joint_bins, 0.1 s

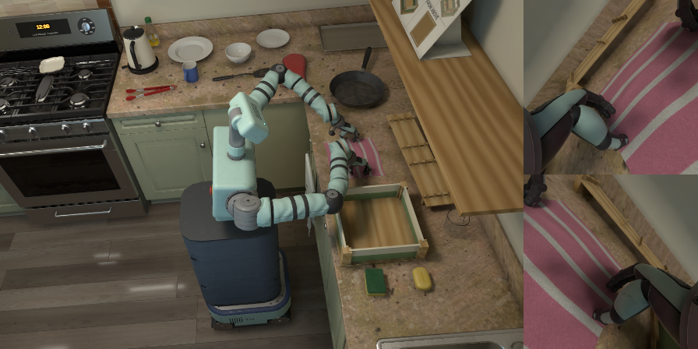R joints 94 17 -76 78 78 -96 111, 558 91 927, 0 0 -100, 100 3 0, 42, tips 13 13 105, 17 66 105, 3 68 105. L joints 93 80 -95 110 73 -57 85, 553 291 927, 0 0 -100, -100 -3 0, 40, tips 13 -13 104, 18 -65 105, 4 -67 105. Torso joints 220. Base. Camera 154 -1159 2421, -1 65 -76, 100 -6 -7

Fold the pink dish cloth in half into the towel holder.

128 128 128 128 128 128 128 22 129 133 126 128 124 127 128 125 127 128 128 128 128 128 128 128 14 128 124 126 128 131 127 128 131 127 128 128 128 128
